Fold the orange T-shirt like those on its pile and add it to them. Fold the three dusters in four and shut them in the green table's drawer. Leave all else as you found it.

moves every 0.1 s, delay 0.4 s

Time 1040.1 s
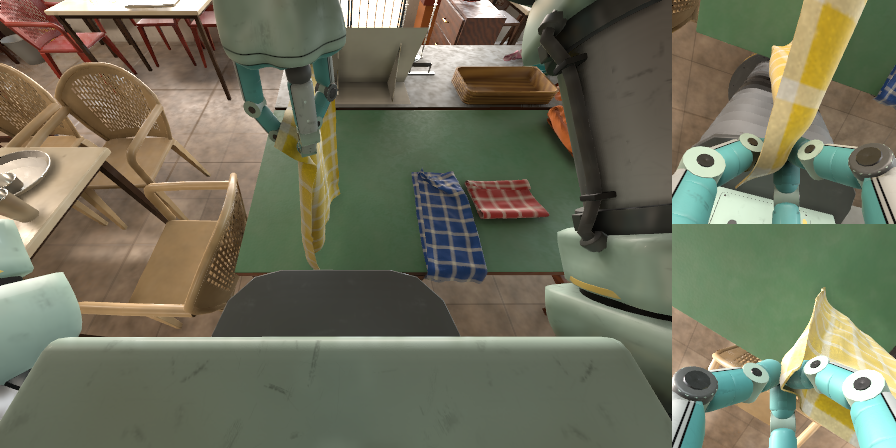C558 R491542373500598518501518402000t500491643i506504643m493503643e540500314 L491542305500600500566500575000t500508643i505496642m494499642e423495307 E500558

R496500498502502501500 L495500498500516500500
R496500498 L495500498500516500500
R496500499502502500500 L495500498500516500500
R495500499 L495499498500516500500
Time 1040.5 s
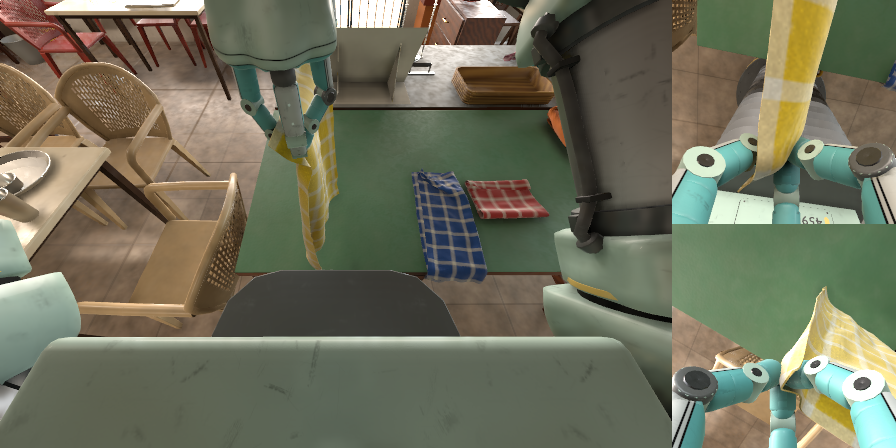C558 R489542373500598519499519402000t500491643i506504643m493503643e539500314 L490542305500600500576500565000t500508643i505496642m494499642e421495306 E500558

R495500499502502501500 L495499498500516500500
R495500498502502501500 L495499498501516500500
R495500498502502501500 L496500498501516500500
R496500498 L496500498501517500500
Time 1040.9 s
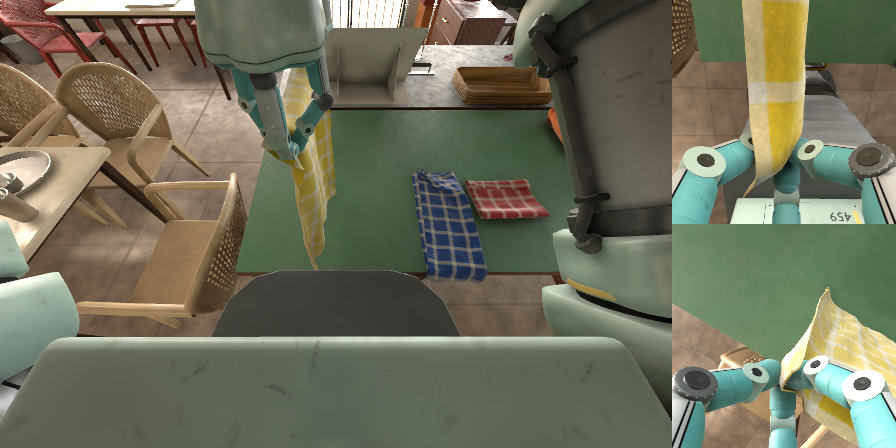C558 R487542373500598521497521402000t500491643i506504643m493503643e538500314 L488542305500600500586500550000t500508643i505496642m494499642e419496306 E500558

R496500499501502500500 L496500498500516501500
R497500499501502500500 L496500498500514501500
R497500499 L497499499500511500500
R499499498501501501500 L499499499500507500500
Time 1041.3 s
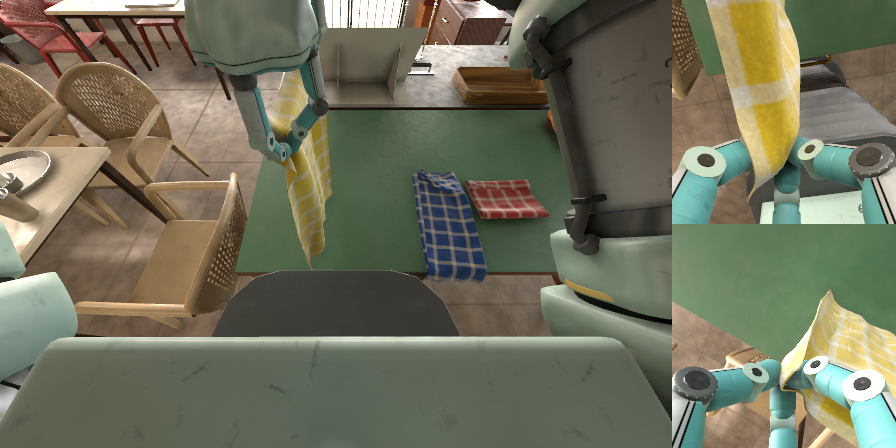C558 R485543373500597523495523403000t500491643i506504643m493503643e538501314 L486543304500600500594500534000t500508643i505497642m494499642e418496305 E500558

hold
L501499498
hold
hold
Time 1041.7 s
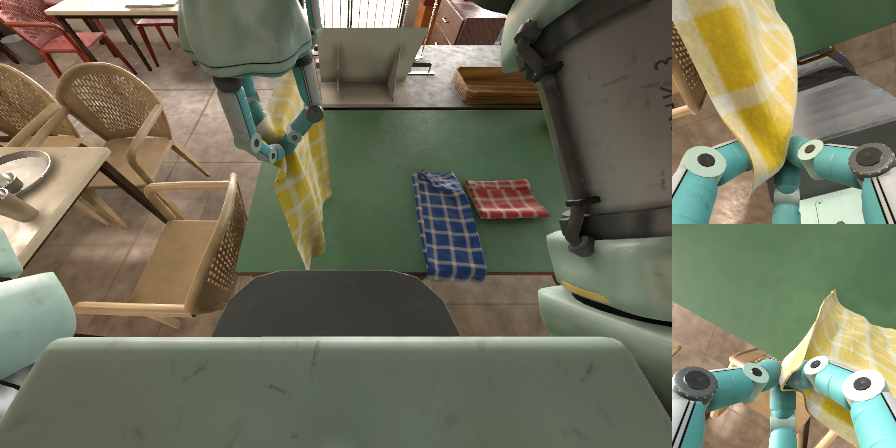C558 R484543373500597524493524403000t500491643i506504643m493503643e536501314 L484543304500600500598500518000t500508643i505497642m494499642e416496305 E500558

hold
hold
hold
L502499498
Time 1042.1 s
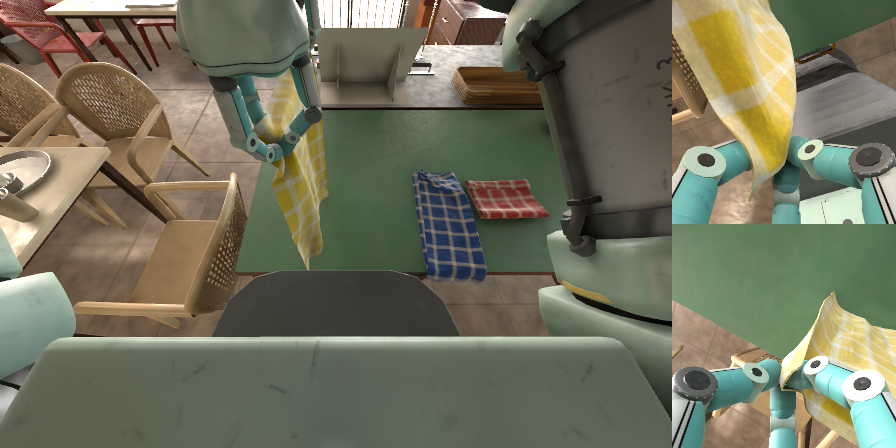C558 R483543373499597524493524403000t500491643i506504643m493503643e536501314 L484543304500600500599500515000t500508643i505497642m494499642e416496305 E500558

hold
hold
hold
hold
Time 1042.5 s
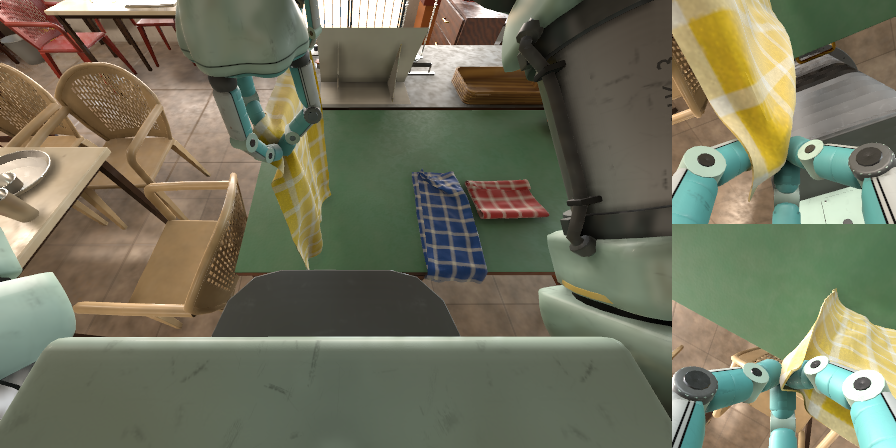C558 R483543373499597524493524403000t500491643i506504643m493503643e536501314 L484543304500600500599500515000t500508643i505497642m494499642e416496305 E500558

hold
hold
hold
hold
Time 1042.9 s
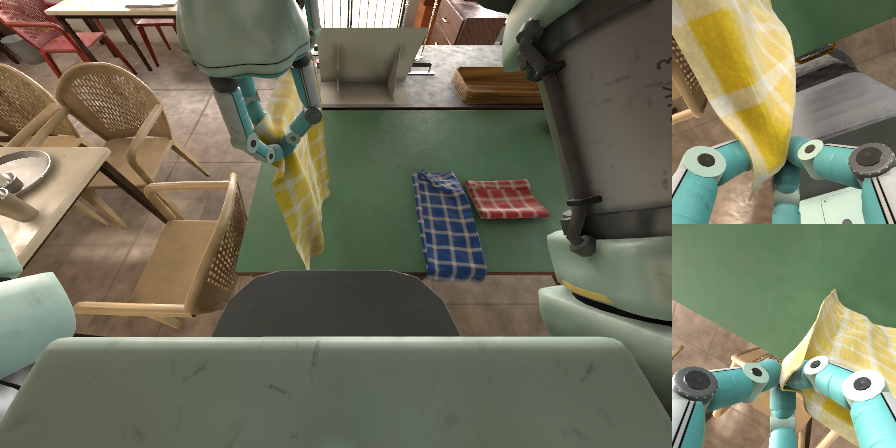C558 R483543373499597524493524403000t500491643i506504643m493503643e536501314 L484543304500600500599500515000t500508643i505497642m494499642e416496305 E500558

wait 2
R502500499 L502499499
R505504499500497499500 L505504499
R509510499499493498500 L509509499
R516517499498488497500 L515517498
R521524499497485496500 L521523498
R526527499497486497500 L525527498
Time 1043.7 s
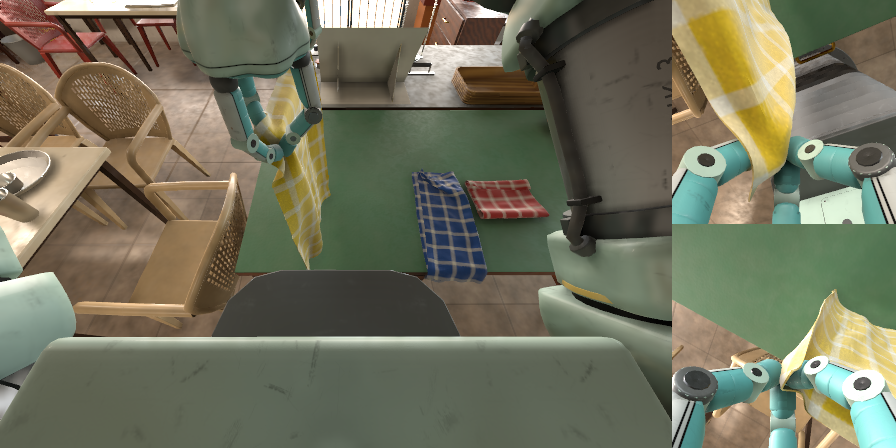C558 R483543373499597524493524403000t500491643i506504643m493503643e536501314 L484543304500600500599500515000t500508643i505497642m494499642e416496305 E500558

R527528498498488498500 L527529499
R528528498499491498500 L527528499
R527527498500492498500 L528527498
R528526498500492498500 L528527498
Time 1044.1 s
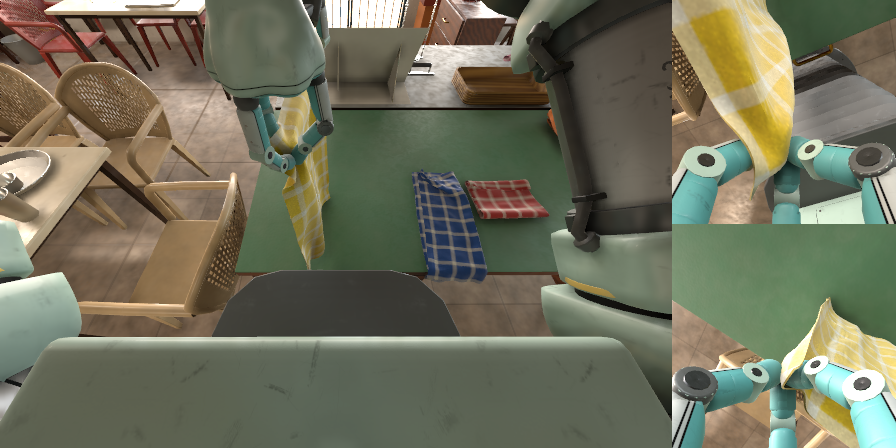C558 R488549374500598522506522403000t500491643i506504643m493503643e544503317 L489549304500600500599500515000t500508643i505497642m494499642e422500310 E500558

R528526498500492499500 L528526498
R528526498500492499500 L528527498
R528527498500493499500 L528526499
R528527499500493498500 L528527499
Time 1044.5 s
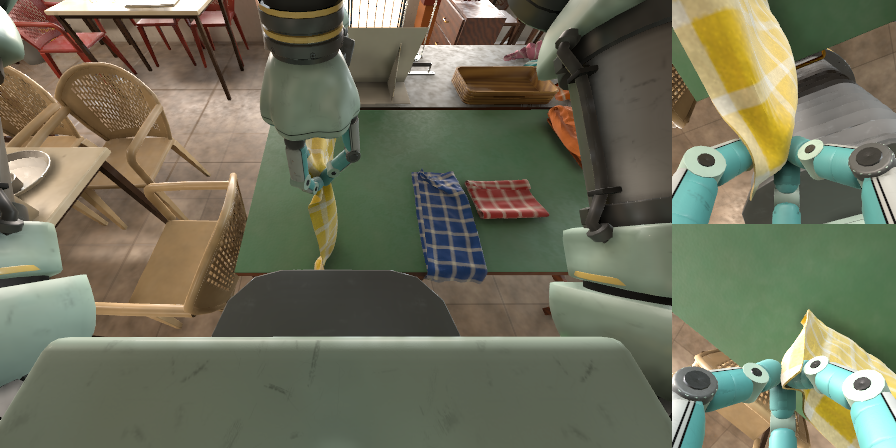C558 R495557374500598521516520403000t500491643i506504643m493503643e552506319 L496557304499600500599501515000t500508643i505497642m494499642e428503314 E500558

R528526499500493498500 L527527499
R527527499500494498500 L527527498
R527527499 L526527498
R526527499 L526527498
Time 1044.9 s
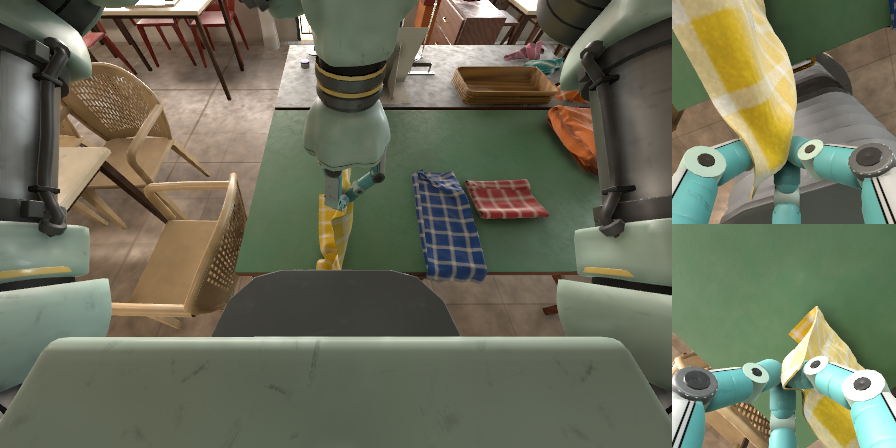C558 R504567374499598521525520405000t500491643i506504643m493503643e563510321 L505566304499600500599501515000t500508643i505497642m494499642e438508319 E500558

R526527498 L526527498
R526527498 L526528499
R526528498 L525528499
R525528499 L525528499
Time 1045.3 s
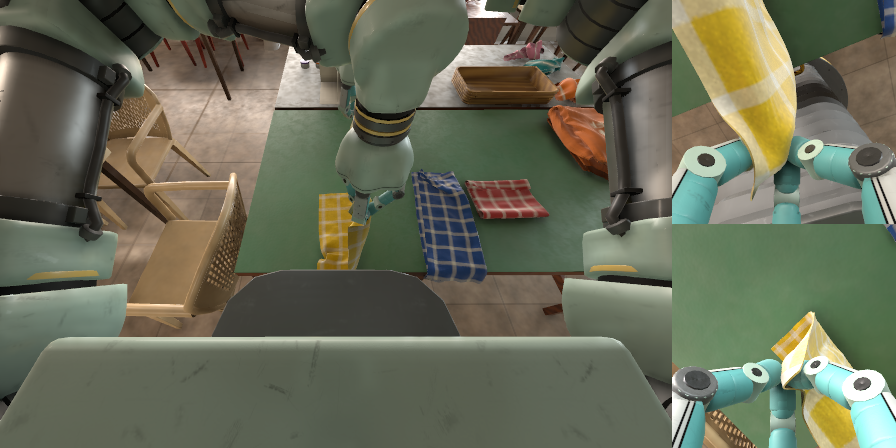C558 R513576374500598521532520407000t500491643i506504643m493503643e572514322 L514575304499600500599501515000t500508643i505497642m494499642e447514322 E500558

R525528499 L525528498
R525528499 L525528498
R525527499 L525528498
R525528499 L525528499
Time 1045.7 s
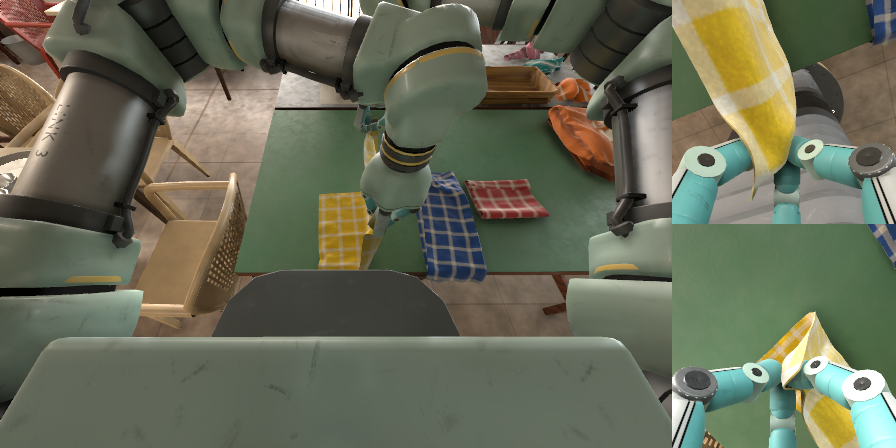C558 R523586374500598521532520407000t500491643i506504643m493503643e582521322 L524586305499600500599501515000t500508643i505497642m494499642e458521324 E500558

R525528499 L524528499
R524528498 L524528499
R523527499 L523527499
R520523499 L520523499
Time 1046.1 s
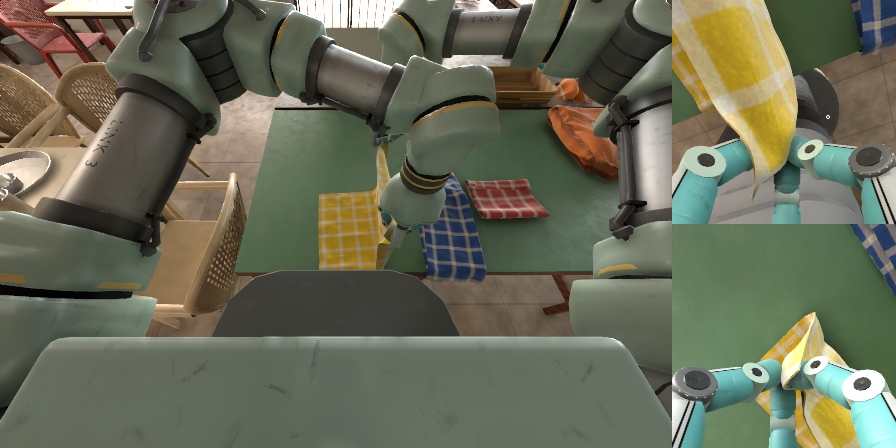C558 R530595374500598521532519407000t500491643i506504643m493503643e587525321 L531594304499600500599501515000t500508643i505497642m494499642e465526324 E500558

R516518499 L515518499
R510511499 L509511499
hold
hold
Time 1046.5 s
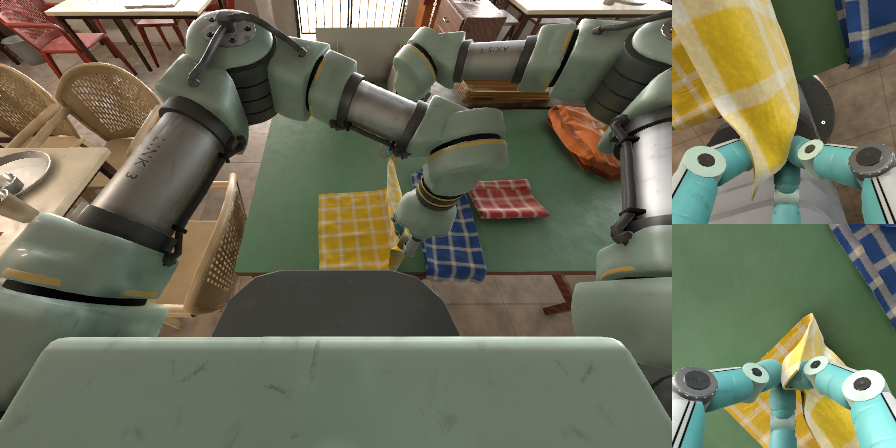C558 R538604374500598521532520407000t500491643i506504643m493503643e593531320 L539604305499600500599501515000t500508643i505497642m494499642e473533323 E500558

hold
hold
hold
hold
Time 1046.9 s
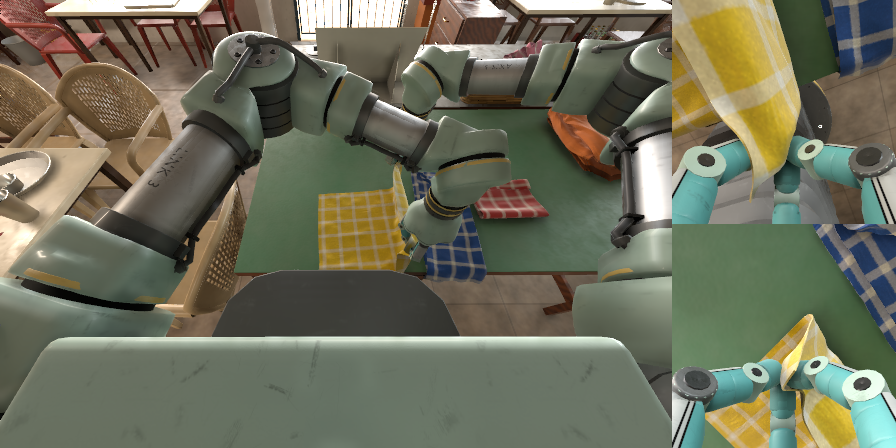C558 R543609374500598521532520407000t500491643i506504643m493503643e596534319 L543609305499600500599501515000t500508643i505497642m494499642e477536323 E500558

R497498499 L498498499
L497498499
hold
hold
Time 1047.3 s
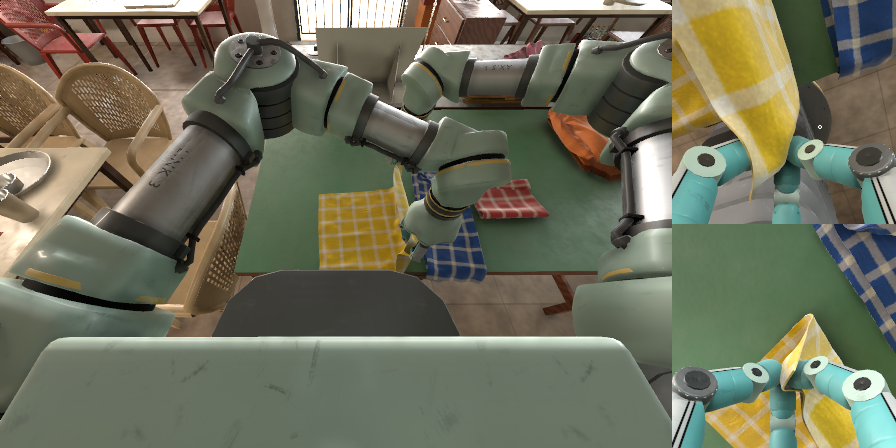C558 R543609374500598521532519407000t500491643i506504643m493503643e596534319 L544609305500600500599500515000t500508643i505497642m494499642e477536323 E500558

hold
hold
hold
hold
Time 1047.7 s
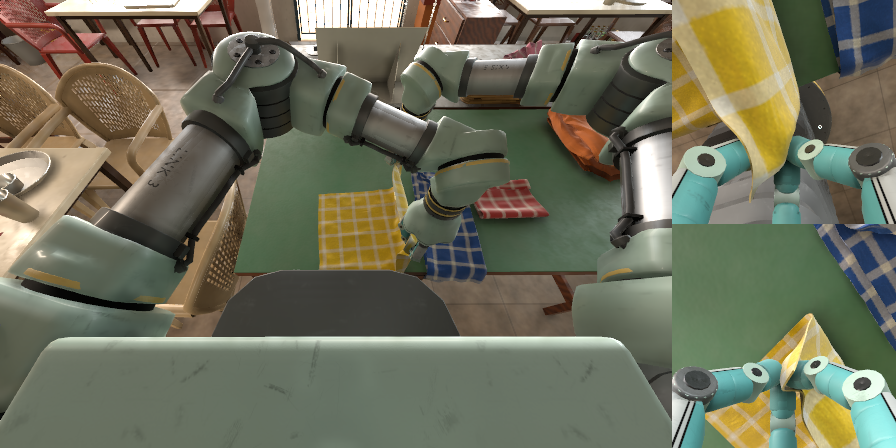C558 R542609374500598521532519407000t500491643i506504643m493503643e596534319 L543609305500600500599500515000t500508643i505497642m494499642e477536323 E500558

hold
B500495500
B500484500
B500469501
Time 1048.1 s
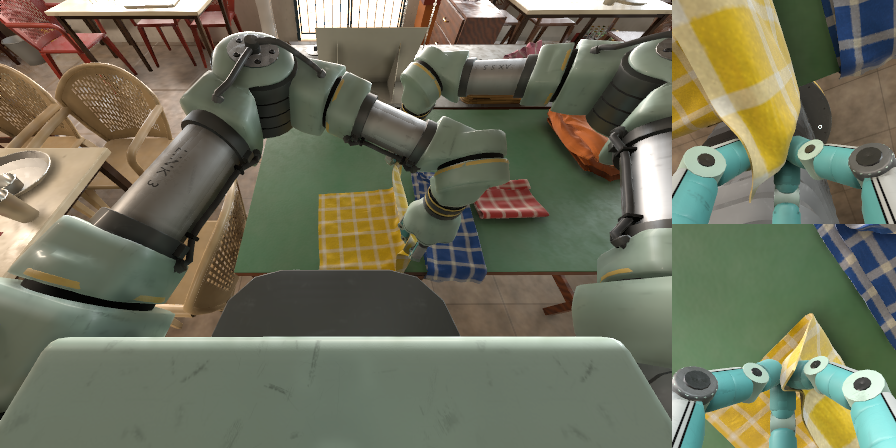C558 R542609374500598521532520407000t500491643i506504643m493503643e596534319 L543609305500600500599500515000t500508643i505497642m494499642e477536323 E500558

B500458502
B500451502
B500451501
L499499499 B500456501
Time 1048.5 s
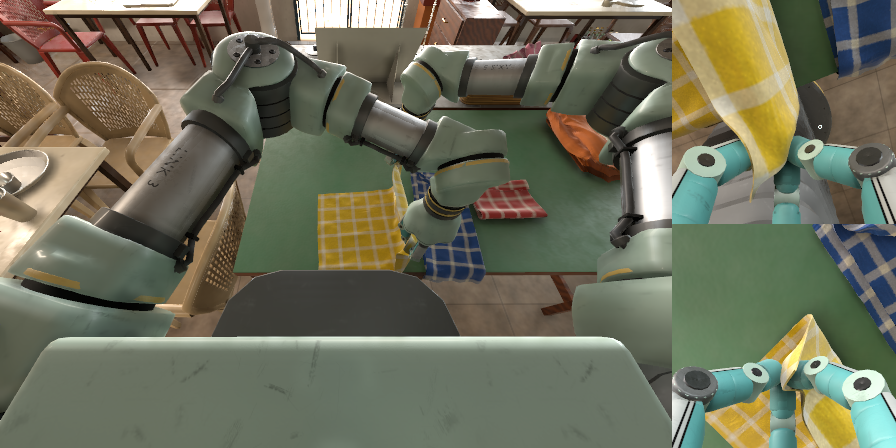C558 R543609374501598521532519407000t500491643i506504643m493503643e598534319 L544609305500600500599500515000t500508643i505497642m494499642e479536323 E500558

B500467501
B500480501
hold
hold
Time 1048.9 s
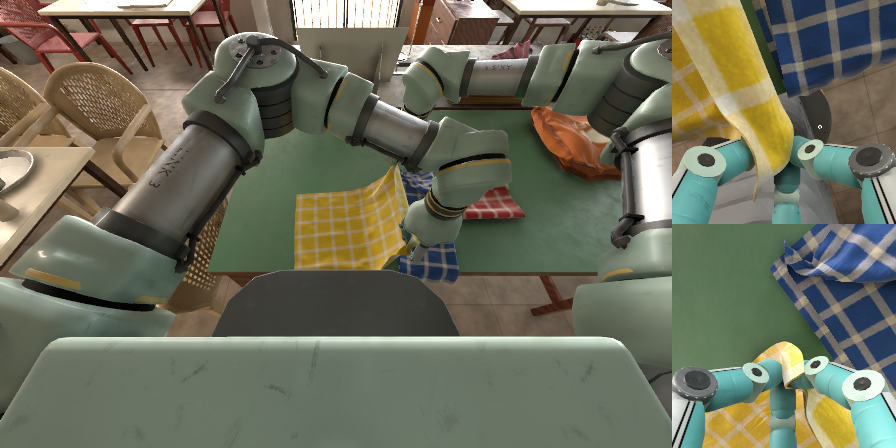C558 R542610374500598521532520407000t500491643i506504643m493503643e595534319 L543609305499600500599501515000t500508643i505497642m494499642e476536323 E500558

hold
hold
hold
hold
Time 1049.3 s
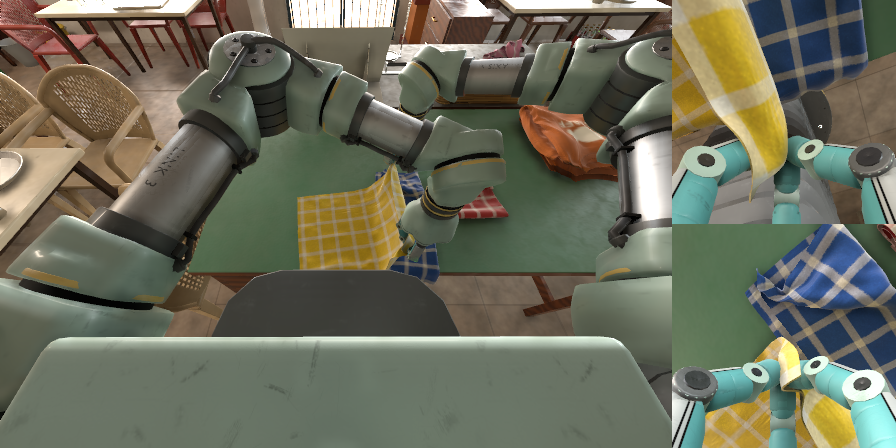C558 R541609374500598521532520407000t500491643i506504643m493503643e593534320 L542609305499600500599501515000t500508643i505497642m494499642e474536323 E500558

hold
hold
hold
hold
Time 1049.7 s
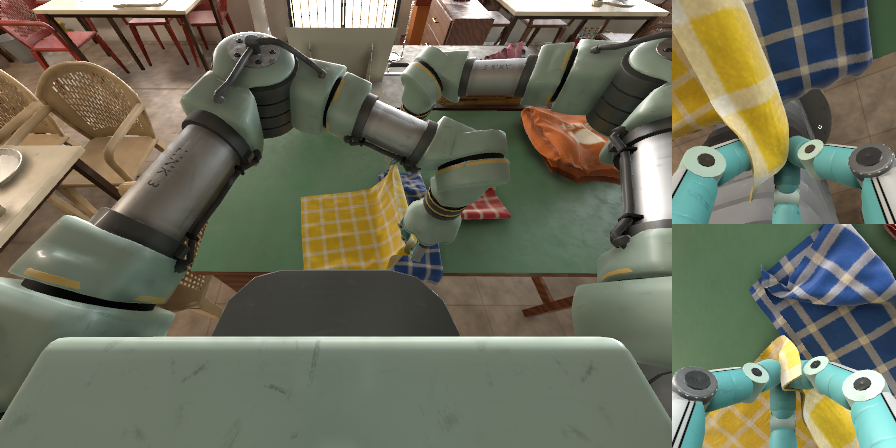C558 R543609374500598521532519407000t500491643i506504643m493503643e596534319 L544609305500600500599500515000t500508643i505497642m494499642e478536323 E500558

R500498499
hold
hold
hold
